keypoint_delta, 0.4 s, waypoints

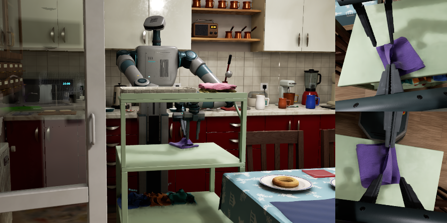R 157 440 2316, -3 98 17, 98 0 19, 50. L 119 441 2416, 13 74 -65, -98 0 -20, 2. Base. Camera 1301, 0 12 99, 100 -1 0

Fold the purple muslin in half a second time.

R489501503496500499505500501 L501498500505500502496500500 B500500500
